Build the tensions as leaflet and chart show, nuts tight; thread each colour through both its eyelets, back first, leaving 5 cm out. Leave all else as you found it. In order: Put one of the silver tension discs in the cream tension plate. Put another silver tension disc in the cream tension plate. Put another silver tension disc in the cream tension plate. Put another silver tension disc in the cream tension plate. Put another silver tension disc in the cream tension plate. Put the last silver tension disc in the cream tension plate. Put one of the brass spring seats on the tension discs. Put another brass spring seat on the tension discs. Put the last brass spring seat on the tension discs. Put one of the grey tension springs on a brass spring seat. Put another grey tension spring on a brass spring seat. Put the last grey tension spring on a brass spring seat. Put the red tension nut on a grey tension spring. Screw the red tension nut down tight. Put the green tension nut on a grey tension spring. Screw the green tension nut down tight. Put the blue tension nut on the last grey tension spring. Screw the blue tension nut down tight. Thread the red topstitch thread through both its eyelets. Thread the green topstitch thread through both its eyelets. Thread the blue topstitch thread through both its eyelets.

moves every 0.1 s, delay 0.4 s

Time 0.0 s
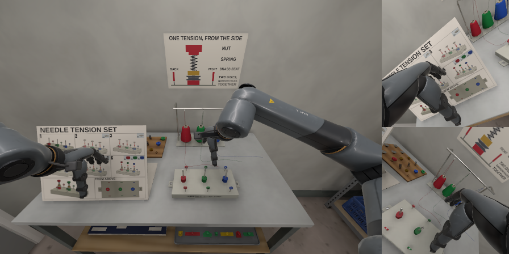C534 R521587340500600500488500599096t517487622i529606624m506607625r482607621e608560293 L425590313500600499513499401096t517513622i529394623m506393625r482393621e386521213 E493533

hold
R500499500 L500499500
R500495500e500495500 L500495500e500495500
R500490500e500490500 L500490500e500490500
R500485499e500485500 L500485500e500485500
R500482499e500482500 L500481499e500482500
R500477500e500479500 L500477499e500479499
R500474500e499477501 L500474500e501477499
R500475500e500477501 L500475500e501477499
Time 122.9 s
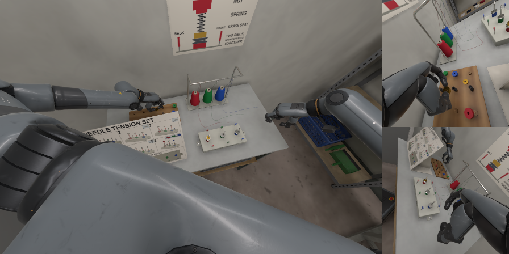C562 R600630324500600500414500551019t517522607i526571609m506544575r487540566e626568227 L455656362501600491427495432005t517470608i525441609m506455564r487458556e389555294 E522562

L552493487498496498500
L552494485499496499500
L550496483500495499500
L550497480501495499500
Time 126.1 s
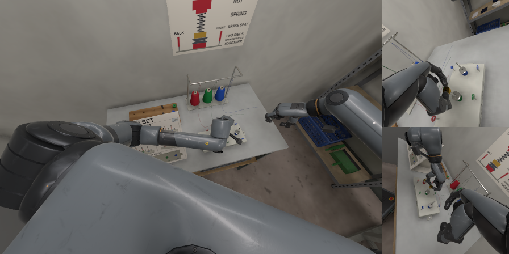C562 R600630324500600500414500551019t517522607i526571609m506544575r487540566e626568227 L548661327500600500448500415005t516470608i525442609m506455564r487458556e445609299 E522562

L500511500e501499501
L500522500
L500522500
L499515500500500500500t502495498i499505498r500499500
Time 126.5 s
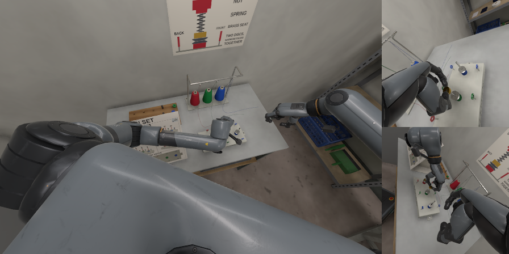C562 R600630324500600500414500551019t517522607i526571609m506544575r487540566e626568227 L548662327500600500448500415005t516470608i525442609m506455564r487458556e445609299 E522562

L499508500t501498499i500502499r500499500
Lt500501500i500499500r500501500
Li500498500r500501500
Lt499503500i500497500
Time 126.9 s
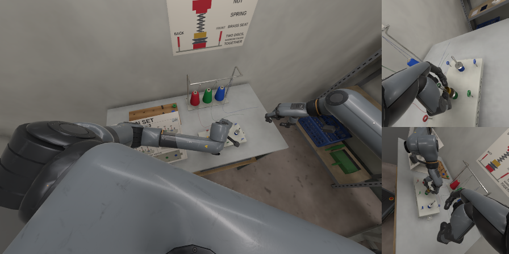C562 R600630324500600500414500551019t517522607i526571609m506544575r487540566e626568227 L548670327500600500448500414005t517470608i525442609m506455564r486458556e445610298 E522562

Lt500505500i501493500m500501503r500501503
Lt500504500m500501507r500501505
Lt501502500m500502507r500500507
L500498500i500498500m500500506r500501506
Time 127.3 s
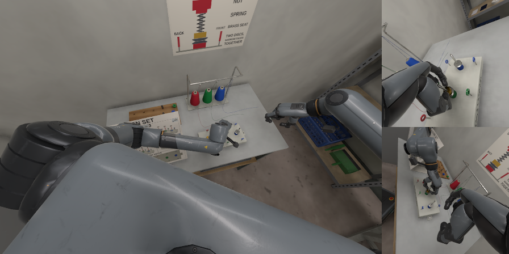C562 R600630324500600500414500551019t517522607i526571609m506544575r487540566e626568227 L548671327500600500448500414007t517471608i525440609m506455564r487458556e446610298 E522562

L500489500m500500505r500501505
L500479500m500499504
L500475500r500500502
L499473500e497495508
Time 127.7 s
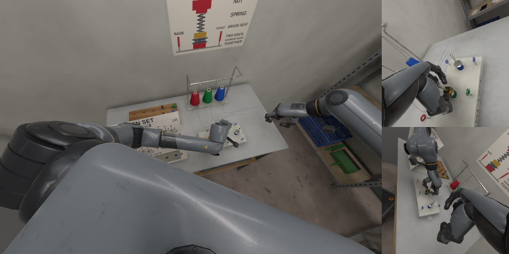C562 R600630324500600500414500551019t517522607i526571609m506544575r487540566e626568227 L548671327500600500448500414012t517474608i526434609m506457571r487459563e445610298 E522562

L496469502500503498500e490492510
L491468506499507495500e478489510
L477472515498511493500
L462476523497515493500t500501500i500498500
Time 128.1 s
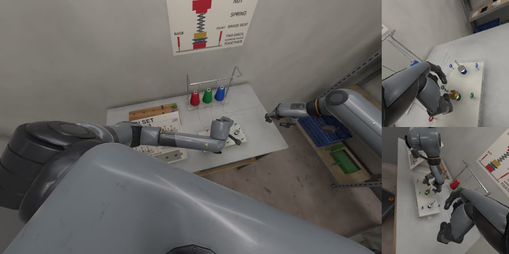C562 R600630324500600500414500551019t517522607i526571609m506544575r487540566e626568227 L548660327500600500448500414013t517474608i526434609m506456575r487460566e444609300 E522562

L453484526496517495500
L450491526496516497500
L450497524497516498500e454452508
L450501521497516500500e461447508
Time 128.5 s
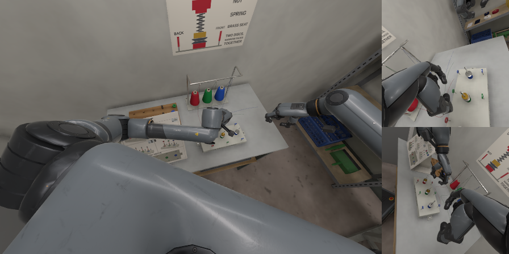C562 R600630324500600500414500551019t517522607i526571609m506544575r487540566e626568227 L539648333509600497436503424013t517474608i526433609m506456575r487460566e428601304 E522562

L449504519497516502500
L447506517498515504500
L446508516499515505500
L446510515500514506500
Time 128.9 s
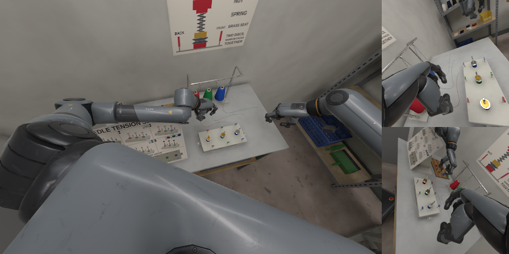C562 R600630324500600500414500551019t517522607i526571609m506544575r487540566e626568227 L517646343510599490419502441015t517475608i526432609m506456575r487460566e408581307 E522562

L447512515502513506500
L449514515503511505500
L451518517505509503500
L454524518506507502500
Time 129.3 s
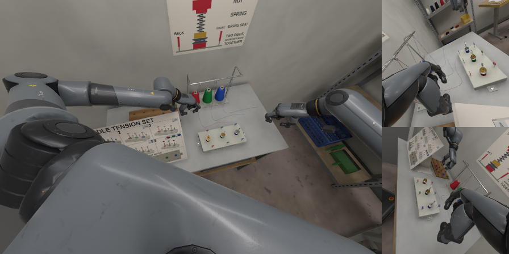C562 R600630324500600500414500551019t517522607i526571609m506544575r487540566e626568227 L494649350501599487408496461015t517475608i526432609m506456575r487460566e400562308 E522562

L465531515506505499500
L477536511506503496500
L489533506504502497500
L497524502
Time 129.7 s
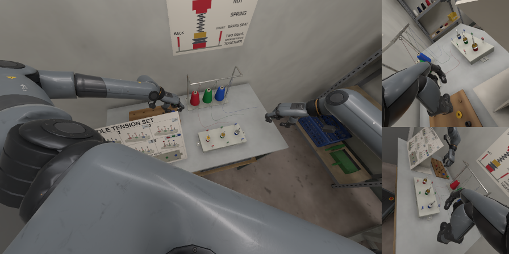C562 R600630324500600500414500551019t517522607i526571609m506544575r487540566e626568227 L472657357496600495404494473015t517475608i526432609m506456575r487460566e397557306 E522562

L500513500
hold
hold
hold
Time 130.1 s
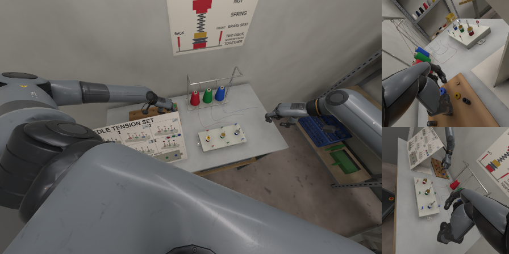C562 R600630324500600500414500551019t517522607i526571609m506544575r487540566e626568227 L467670360500600500403500476015t517475608i526432609m506456575r487460566e399565305 E522562

L500509500500499500500
L500518500
L500521500
L500519500500500499500
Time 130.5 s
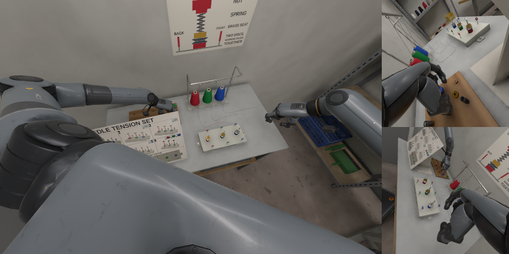C562 R600630324500600500414500551019t517522607i526571609m506544575r487540566e626568227 L466672360499600501403499476015t517475608i526432609m506456575r487460566e399566305 E522562

L500516499
L500511500500500500500
L500505500
hold
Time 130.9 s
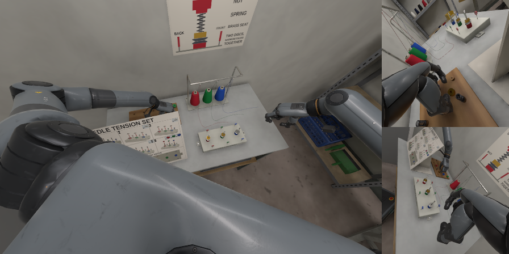C562 R600630324500600500414500551019t517522607i526571609m506544575r487540566e626568227 L466680360500600500403500476015t517475608i526432609m506456575r487460566e401572305 E522562

hold
Lt500497500i500503500
Lt500495500i499505500
hold
